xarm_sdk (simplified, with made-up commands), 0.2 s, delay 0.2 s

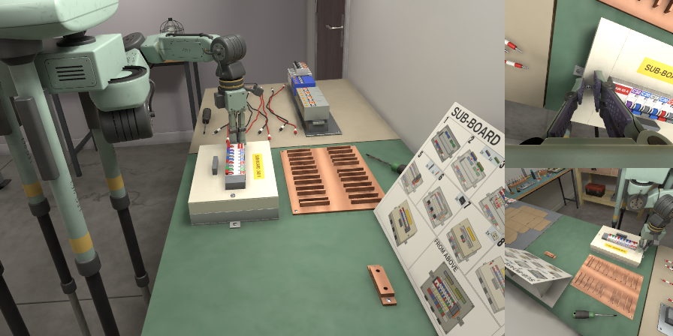R 471 138 81, 0 0 -100, 31 -95 0, 16. Base. Camera 521 -891 527, -1 88 -47, 100 -2 -6
arm.set_servo_cartesian([471.2, 138.4, 81.4, -179.9, 0.2, 18.0])
arm.set_gripper_position(113)
base.move(0.0, 0.0, 0.0)

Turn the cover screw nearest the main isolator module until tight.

arm.set_servo_cartesian([467.7, 142.5, 81.3, -179.8, 0.3, 70.8])
base.move(-0.1, 0.0, 0.0)
